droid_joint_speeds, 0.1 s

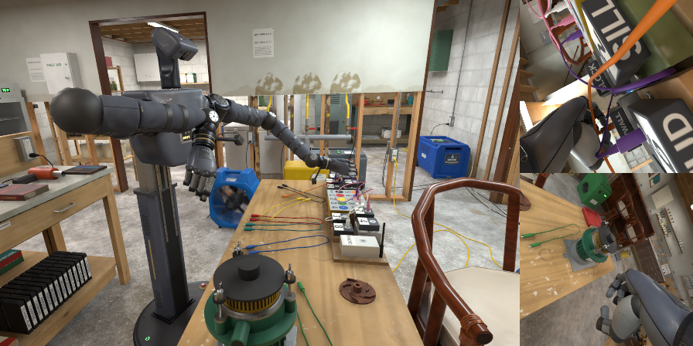R joints 107 53 -108 134 69 -114 111, 396 -291 252, -22 -26 -94, 75 -66 0, 7, tips 18 31 107, 18 64 108, 7 43 74, -10 40 66, -21 39 60. L joints 51 68 -88 76 -39 -37 54, 614 607 101, 50 83 -25, -86 52 2, 1, tips 17 -35 106, 18 -59 108, 6 -44 69, -10 -41 61, -21 -39 55. Torso joints 738. Base. Camera 873 -814 532, -47 83 -30, 88 48 -3

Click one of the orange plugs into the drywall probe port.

[0.00, 0.01, 0.00, 0.01, 0.00, 0.00, 0.00, 0.92, 0.000, 0.000, 0.000, 0.000, 0.000, 0.000, 0.000, 0.000, 0.000, 0.000, 0.000, 0.000, 0.000, 0.000, 0.000, 0.05, 0.10, 0.04, 0.16, 0.16, -0.03, -0.11, 0.91, 0.000, 0.000, 0.000, 0.000, 0.000, 0.000, 0.000, 0.007, 0.010, 0.000, 0.000, 0.000, 0.000, 0.000, 0.000, 0.000, 0.000, 0.000, 0.00]
